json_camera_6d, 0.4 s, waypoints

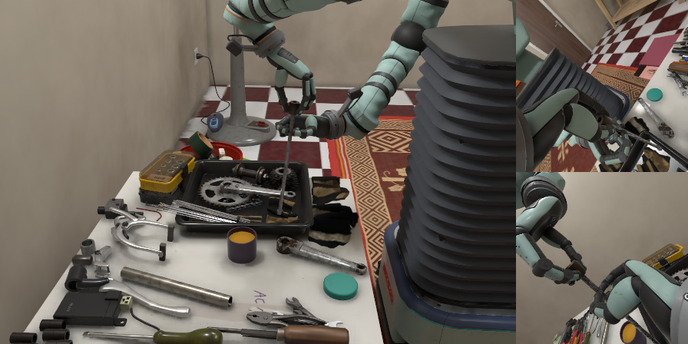R 59 -75 927, -45 42 -79, -90 -21 40, 0, tips 15 29 91, 16 43 91, 5 38 53. L 69 -125 906, 0 88 47, -95 -14 27, 13, tips 13 -27 105, 17 -52 105, 4 -52 105. Camera 969, 0 -89 -46
{"right": {"position": [0.059, -0.075, 0.927], "rotation": [-0.001, -0.885, -0.465, -0.895, -0.206, 0.395], "gripper": 0.000, "thumb": [0.015, 0.029, 0.091], "index": [0.016, 0.043, 0.091], "middle": [0.005, 0.038, 0.053]}, "left": {"position": [0.069, -0.125, 0.906], "rotation": [-0.307, 0.445, -0.842, -0.952, -0.141, 0.272], "gripper": 0.013, "thumb": [0.013, -0.027, 0.105], "index": [0.017, -0.052, 0.105], "middle": [0.004, -0.052, 0.105]}}

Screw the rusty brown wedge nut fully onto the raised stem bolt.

{"right": {"position": [0.058, -0.075, 0.926], "rotation": [-0.002, -0.885, -0.466, -0.896, -0.205, 0.395], "gripper": 0.000, "thumb": [0.016, 0.039, 0.086], "index": [0.018, 0.036, 0.086], "middle": [0.005, 0.038, 0.053]}, "left": {"position": [0.067, -0.125, 0.905], "rotation": [-0.927, 0.177, -0.329, -0.374, -0.427, 0.823], "gripper": 0.001, "thumb": [0.015, -0.043, 0.099], "index": [0.017, -0.041, 0.101], "middle": [0.004, -0.047, 0.103]}}
